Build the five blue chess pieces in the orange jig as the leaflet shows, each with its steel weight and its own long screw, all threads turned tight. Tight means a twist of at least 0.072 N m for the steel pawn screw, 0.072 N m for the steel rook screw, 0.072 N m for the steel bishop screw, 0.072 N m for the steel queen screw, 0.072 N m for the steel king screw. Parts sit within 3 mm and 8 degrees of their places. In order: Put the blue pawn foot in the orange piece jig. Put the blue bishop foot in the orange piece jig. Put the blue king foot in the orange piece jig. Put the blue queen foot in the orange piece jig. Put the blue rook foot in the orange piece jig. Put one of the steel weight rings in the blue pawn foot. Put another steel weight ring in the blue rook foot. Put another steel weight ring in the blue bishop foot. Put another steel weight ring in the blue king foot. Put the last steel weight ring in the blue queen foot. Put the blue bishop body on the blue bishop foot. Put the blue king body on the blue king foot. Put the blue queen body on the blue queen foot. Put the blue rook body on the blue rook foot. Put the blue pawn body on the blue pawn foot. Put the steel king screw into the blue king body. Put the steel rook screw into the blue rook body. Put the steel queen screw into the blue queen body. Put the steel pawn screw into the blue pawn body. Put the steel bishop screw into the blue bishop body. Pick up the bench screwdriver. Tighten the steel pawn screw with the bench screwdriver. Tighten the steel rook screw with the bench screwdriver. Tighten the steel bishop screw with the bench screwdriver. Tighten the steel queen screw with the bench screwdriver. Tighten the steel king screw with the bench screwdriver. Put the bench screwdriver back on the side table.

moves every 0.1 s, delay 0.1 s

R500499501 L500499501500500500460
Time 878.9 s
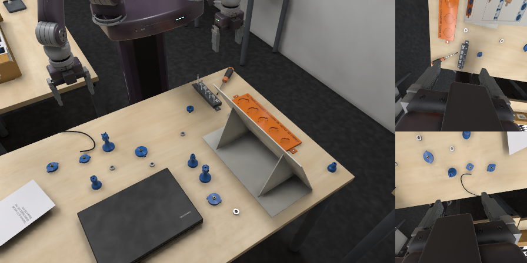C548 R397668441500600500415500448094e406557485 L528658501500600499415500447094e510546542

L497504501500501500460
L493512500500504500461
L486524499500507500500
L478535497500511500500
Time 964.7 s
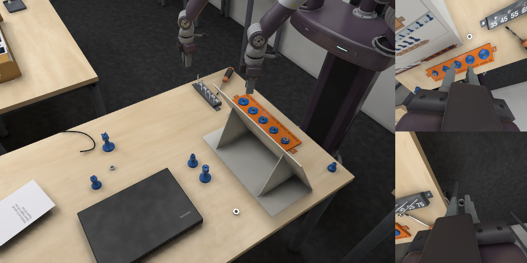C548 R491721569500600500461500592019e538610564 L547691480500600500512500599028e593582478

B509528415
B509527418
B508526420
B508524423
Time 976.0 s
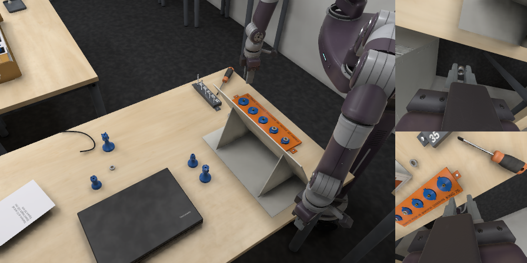C548 R555711518500600500487500599028e581589523 L578716350500600501581499559019e592595378

hold
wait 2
B500497502
B501493506
B501489509
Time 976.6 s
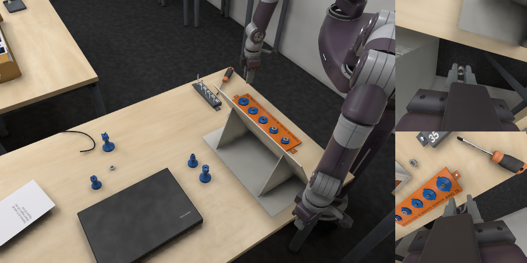C548 R555711518500600501486499599028e581589524 L578716350500600501580499559019e593595379

B501486512
B502482516
B503478519
B503474522
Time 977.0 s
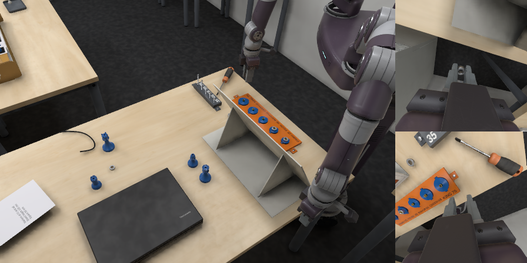C548 R554711521500600501482499598028e580589528 L584716354500600501578499563019e598595384

B503471525
B504467529
B504465531
B504461534
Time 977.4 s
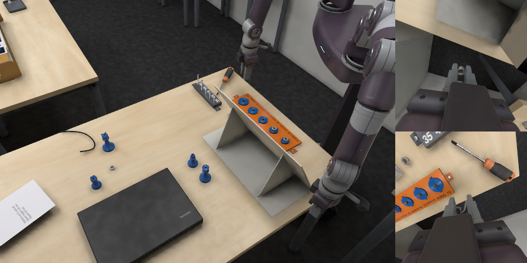C548 R552711527500600501475499597028e577589535 L595716362500600501573499568019e607595393

B505458536
B506454539
B506452542
B507448545
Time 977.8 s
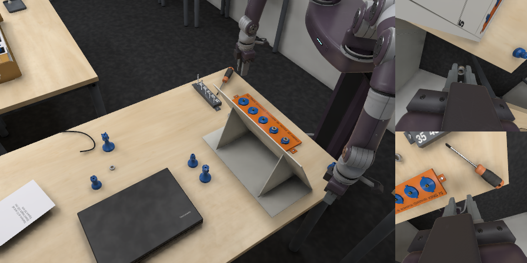C548 R549711534500600501465499594028e572589546 L609716375500600501565499576019e618595408

B507445547
B507443549
B508441552
B509439554
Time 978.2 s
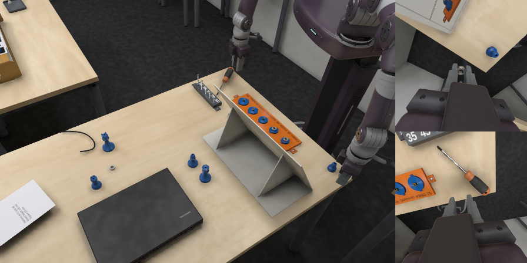C548 R543711543500600500452499588028e565589558 L625716394500600501554499584019e630595428

B509436555
B509434557
B510432559
B510431561
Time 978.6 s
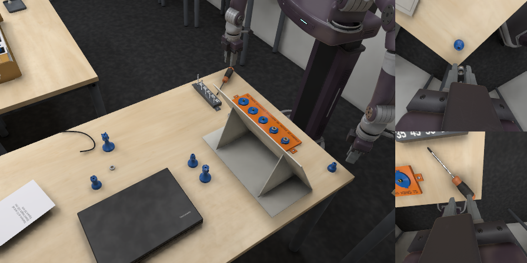C548 R535711552500600500438499579028e554589570 L640716418500600501539499592019e639595453

B510428563
B511427563
B511424565
B511425565
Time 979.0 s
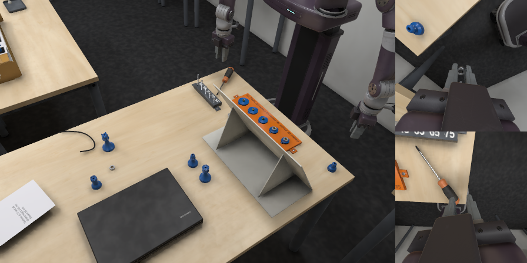C548 R525711560499600500425499566028e539589582 L652716448500600501522499598019e645595482

B512423567
B512423568
B512422568
B512422568
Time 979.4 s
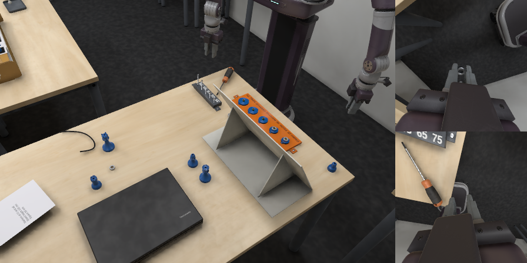C548 R512711567499600500413499550028e522589591 L659716482500600501503499600019e645595514

B512422568
B512420570
B512421569
B512421568
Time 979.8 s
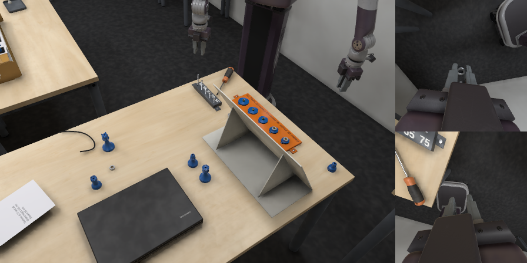C548 R498711571499600500405499532028e503589596 L659716517499600501483499598019e639595545

B511422568
B512422568
B512425566
B511424566
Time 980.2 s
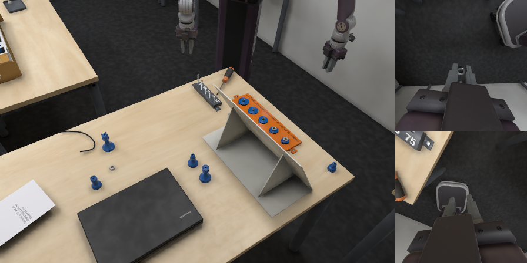C548 R483711572499600500401499513028e483589598 L651716551499600500464500593019e626596575

B510426565
B511427564
B511428563
B510430560
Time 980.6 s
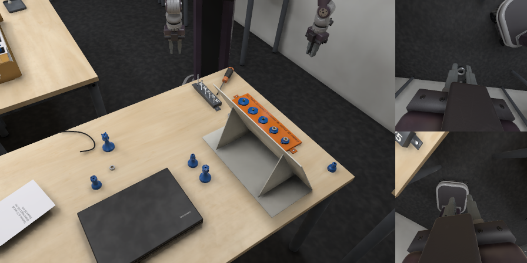C548 R470711571499600500400499494028e465589596 L639716581499600500447499585019e610596600

B510431559
B510433558
B509436556
B508439553
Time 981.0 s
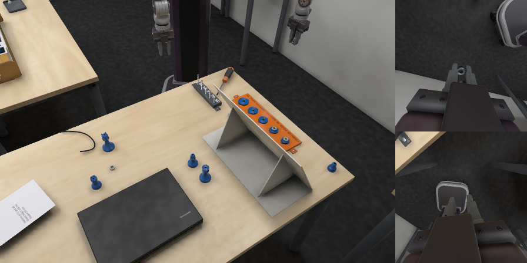C548 R457711567500600500403499477028e448589591 L622716606499600500433499574019e591596620

B508440552
B508442550
B507446547
B507448545
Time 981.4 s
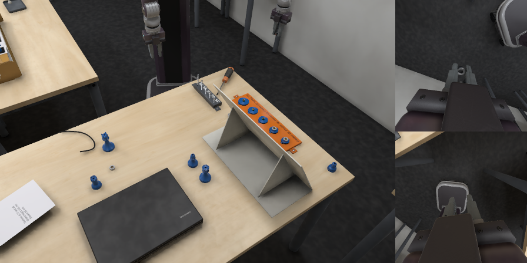C548 R447711562500600500407499462028e435589585 L604716626499600500423499563019e571596634

B506452542
B506454540
B505457538
B505460535
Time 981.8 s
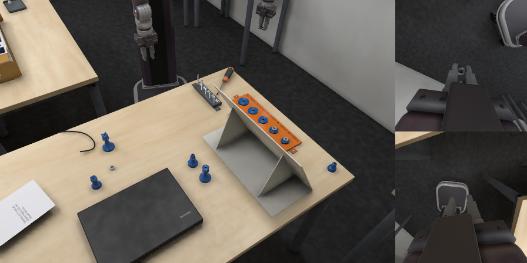C548 R440711557499600500413499451028e425589579 L588716639499600500415499553019e555596643

B504464532
B504467529
B503470526
B503474522
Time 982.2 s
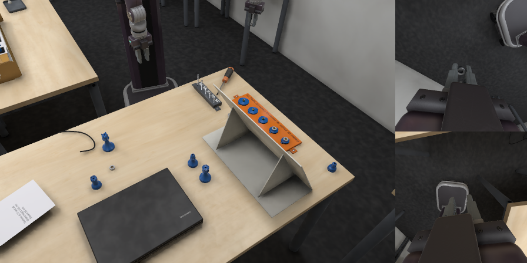C548 R435711553500600500417499444028e418589573 L575716648499600500411499545019e542596649

B503477519
B502481516
B501485513
B501489510
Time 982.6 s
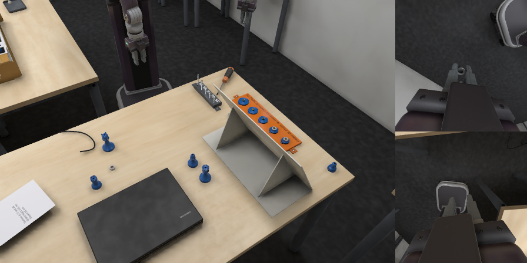C548 R432711550500600500421500439028e415589570 L566716653499600500409499541019e535596652

B501492507
hold
hold
hold
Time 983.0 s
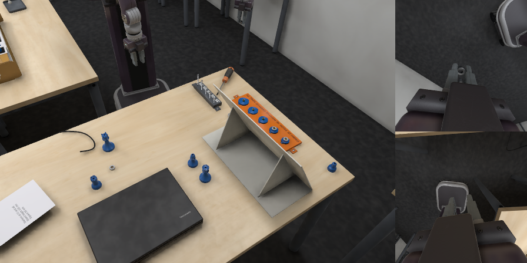C548 R431711549500600500422500438028e414589569 L564716654499600500408499539019e533596652

hold
hold
hold
hold
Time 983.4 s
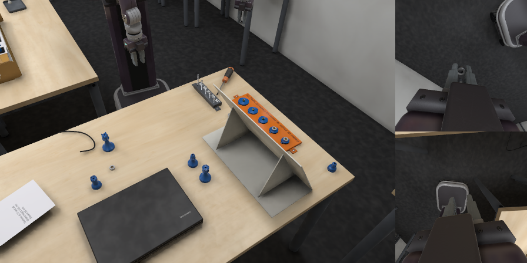C548 R431711549500600500422499438028e414589569 L564716654499600500408499539019e533595652

hold
hold
B502500500
B508501500
B517502500
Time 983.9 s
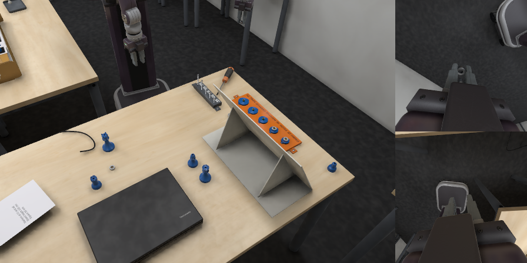C548 R431711549500600499422499438028e414589568 L564716654499600500408499539019e533595651

B526503499
B535504499
B542505499
B549506498
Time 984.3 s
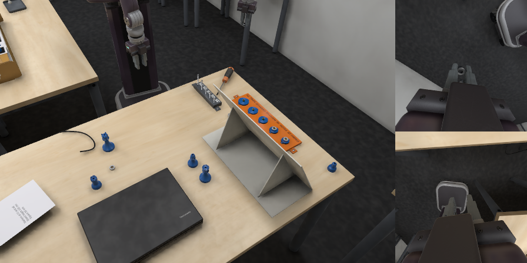C548 R436711538500600499421499438028e421589556 L570716643499600500408499539019e540596639

B556507498
B561508498
B565508498
B569508498
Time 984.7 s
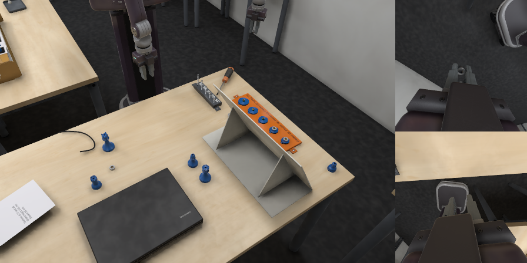C548 R447711517500600499421499439028e432589534 L581716621499600500408499540019e552595616

B571508498
B570509498
B569509498
B568508498
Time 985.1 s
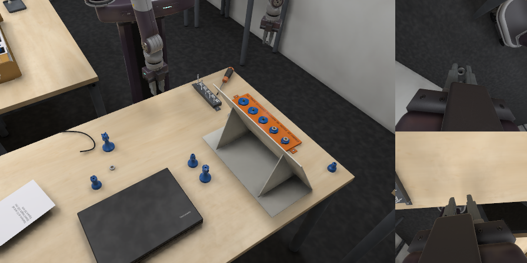C548 R460711491500600500421500439028e445589508 L595716594499600500409499540019e566595589

B564508498
B559507498
B554506498
B548506498
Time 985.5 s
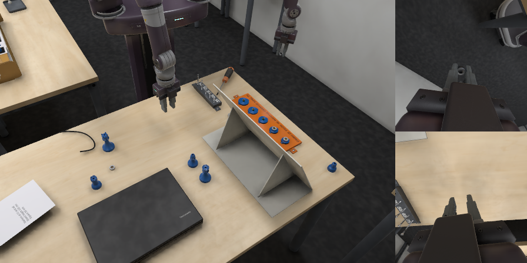C548 R472711467500600500420499440028e457588485 L607716569499600500409499541019e577595566

B540505499
B532504499
B523503499
B514502499
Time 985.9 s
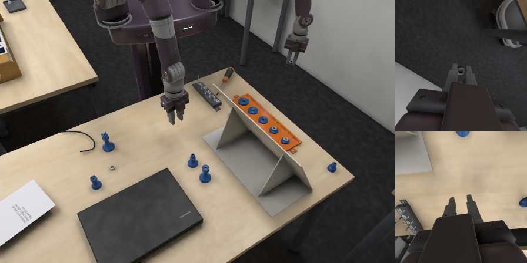C548 R479711453500600500420499440028e463588472 L615716555499600500409499541019e584595553

hold
hold
B500500500
hold
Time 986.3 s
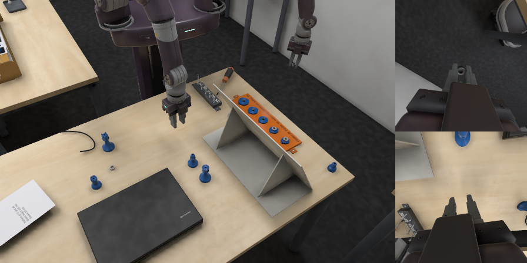C548 R480711451500600500420499440028e464588471 L615716553499600500409499541019e584595551

hold
hold
hold
hold
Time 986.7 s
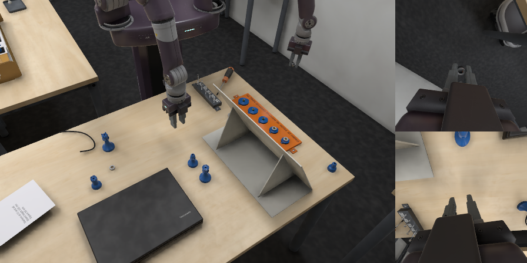C548 R480711450500600500420499440028e464589471 L616716552499600500409499541019e585595551

hold
hold
R491501496500498500508 L495499493
R481502491500496500500 L489500484500501500500
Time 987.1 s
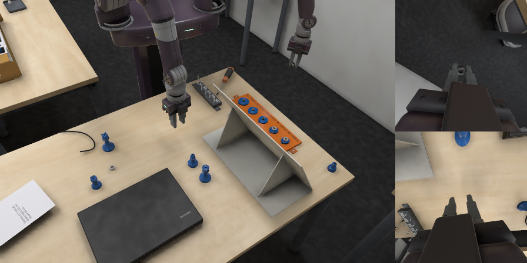C548 R480711450500600500420499440028e463589470 L616716552499600500409499541019e584595551

R467505483500492500500 L481500471500502500500
R457507478500490500500 L475501461500503500500
R451508475500489500500 L472501456500504500500
R450507474500488500500 L471502454499504500500
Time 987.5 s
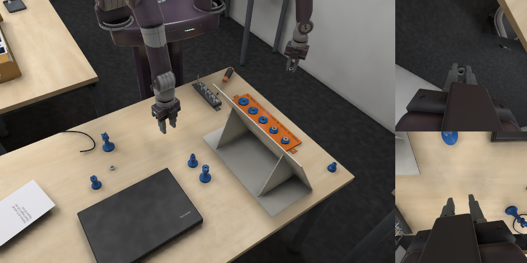C548 R466713443500600500428500431036e452591462 L608717539499600501410499544019e582593539

R450507474500487500500 L471502455499503500500
R450507474499488500500 L471502455499503500500
R450507474499488501500 L472501455499503500500
R450507474499488501500 L472501454499503500500
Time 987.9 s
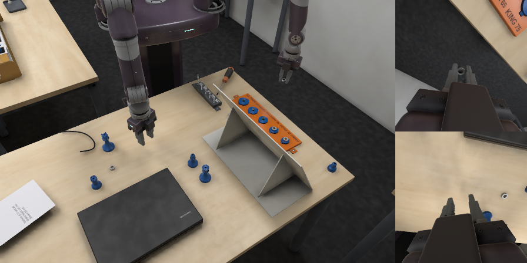C548 R445717432501600500441501419036e437594455 L596718520500600501413500549019e576593524

R450508474500488501500 L471502455499503500500
R451508474500489501500 L471502454500504500500
R458507478499490500500 L471502454500504500500
R467507483499492500500 L472502454499503501500
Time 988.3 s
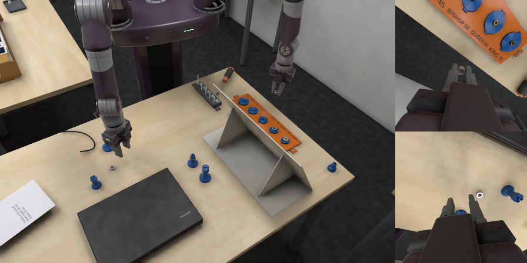C548 R425720422501600501456501410036e423600450 L585719500501600501415500553019e567594508

R480508490499495501500 L472502455499503501500
R490509495 L473502457499503500500
R497506499 L477502463499503500500
L483502471
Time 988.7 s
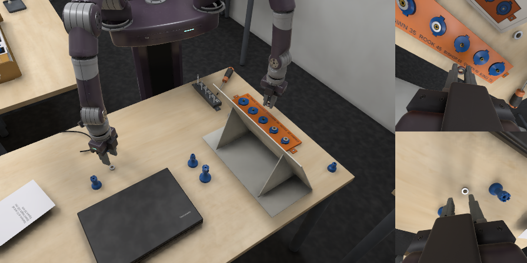C548 R418724418500600500461501408036e419604449 L574720482501600501417500556019e557596496

L489504481499501501500
L494506491
L499504497
L500501500
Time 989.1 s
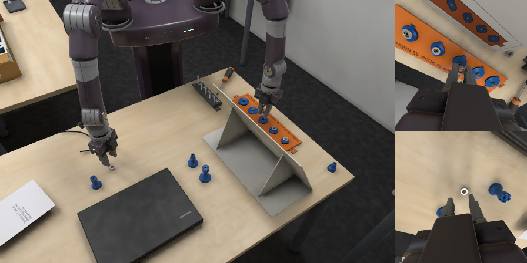C548 R418724418500600500461500408036e419604449 L569722475500600500418500558019e555599493

hold
hold
hold
hold
L501500502
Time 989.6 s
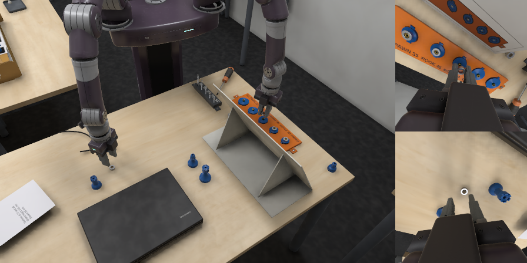C548 R418724418500600500461500408036e420604449 L570722475500600500418500558019e555599493

R501499501
hold
hold
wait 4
R501505496 L501505501
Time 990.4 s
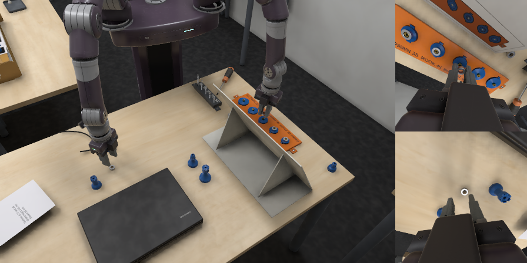C548 R418724418500600500461500408036e420604449 L570723475500600500418500558019e555599493

R502512492 L502511501
R502516492 L502513500
R501517495 L501511500
R500515497 L501509501
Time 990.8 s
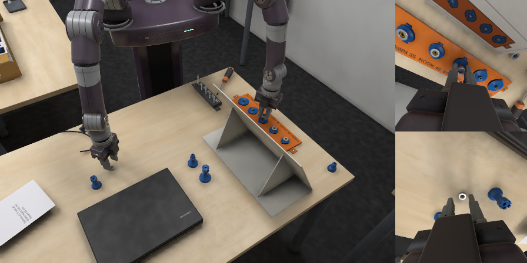C548 R419730415500600501461500408036e420611447 L570727475499600500418499558019e556604492

R500512500 L500506501
R500506501 L500503501
L500501501
R500501502 L500498501
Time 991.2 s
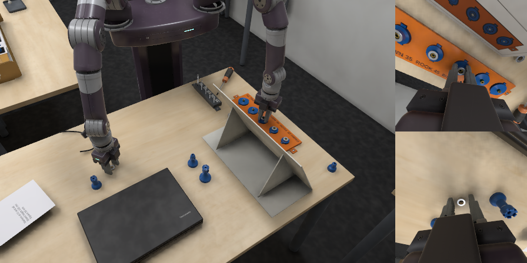C548 R419733415500600500461500408036e420614447 L571730475500600500418500558019e556606492

hold
hold
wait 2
L500500500
L500501500
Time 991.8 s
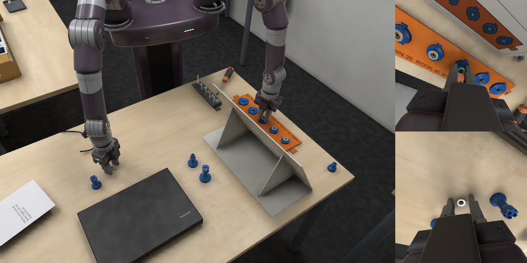C548 R419733415500600500461500408036e420614447 L571729475500600500418500558019e556605492

hold
hold
hold
R500499501500500500464 L500499501500501500510
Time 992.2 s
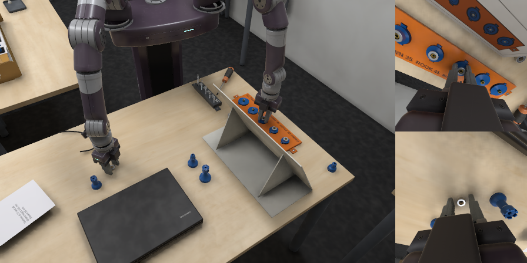C548 R419733415500600500461500408036e420614447 L571730475500600500418500558019e556606492

L500499501500501500509
L500499501500500500500
hold
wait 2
R500490500 L498490501
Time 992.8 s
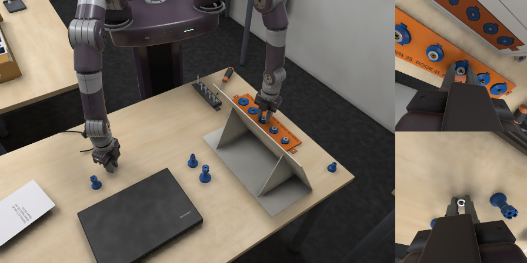C548 R419733415500600500461500408019e420614447 L571730475500600500419500558028e556606492

R500482500 L494481502500498500500
R499479501 L481477506500493500500
R499483502 L468478511500488500500
R499490501 L456481514500484500500
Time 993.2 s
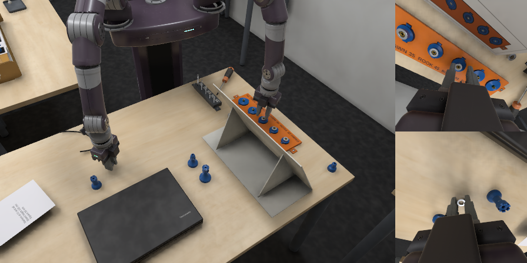C548 R419727415500600500461500408019e420607448 L565723476500600500415500552028e552596492

L448485516500482500508
L447490517501482500500
L451494516501482501500
L463505512501486500500e475504492
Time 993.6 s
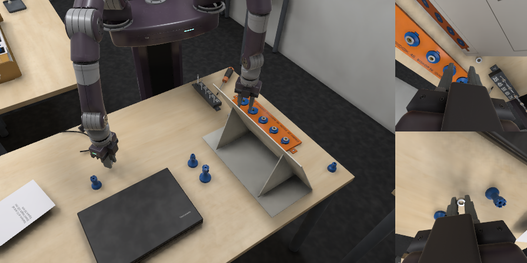C548 R418726415500600500461500408019e420607448 L545717482500600500404500529036e539589489

L475516509500491501500e484516491
L488520504500496501500
L496517502
R501498501 L499509502
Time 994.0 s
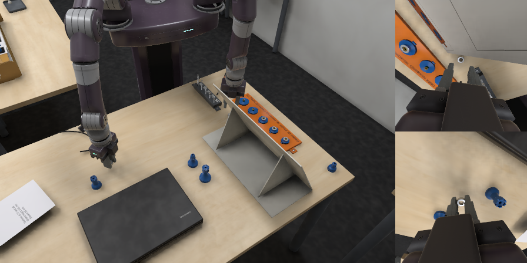C548 R418726415500600500461500408019e420607448 L536723485500600500402500518036e534596486

hold
hold
hold
hold
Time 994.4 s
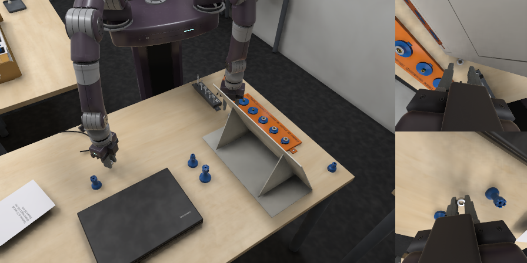C548 R419725415500600500461500408019e420606448 L536725485500600500402500518036e534597486

hold
hold
L501506499
L502513498
L502517498500499500500
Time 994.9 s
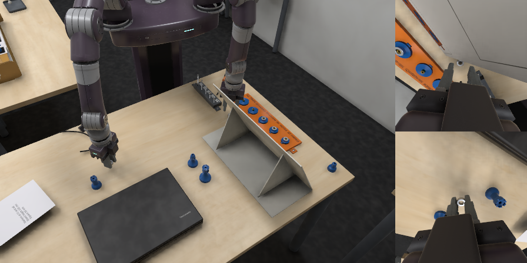C548 R419725415500600500461500408019e420606448 L536727484500600501402500518036e535600486

L502517499
L501515500
L500512501
L500506501
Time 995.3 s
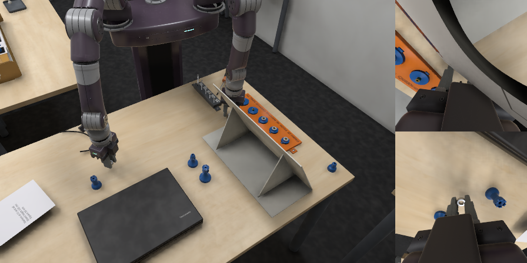C548 R419725415500600500461500408019e420606448 L536734484500600501402500517036e535606484

hold
hold
hold
L500500500
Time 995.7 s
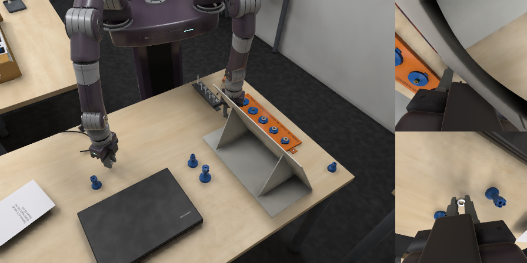C548 R419725415500600500461500408019e420607448 L536734484500600500402500517036e535606484

hold
R500499501 L500499500500500500464
hold
hold
hold
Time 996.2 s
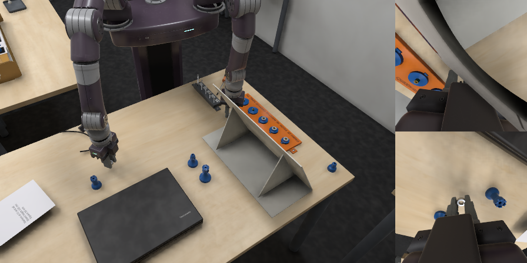C548 R419726415500600500461500408019e420607448 L536734484500600500402500517019e535606484

hold
hold
L502492501500501500500
L505484502500503500500
L515479505500507501500
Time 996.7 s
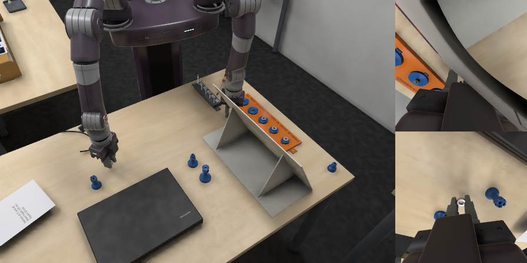C548 R419726415500600500461500408019e420607448 L537732484500600500402500518019e536603485

L527479507500513501500
L539481510500518500500
L546485510500521500500
L542488509500520500500
